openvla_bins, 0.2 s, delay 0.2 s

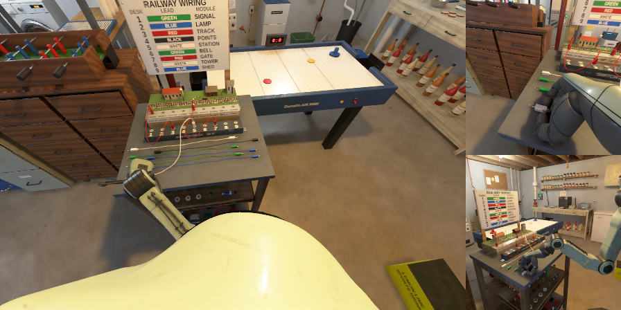R -422 104 749, -50 53 68, -7 -81 58, 9, tips 23 36 128, 24 76 130, 8 53 90, -13 48 79. Base. Camera 668, 0 -58 -81

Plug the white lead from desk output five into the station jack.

128 128 128 128 128 128 2 129 128 128 129 125 128 128 128 128 128 128 128 128 128 128
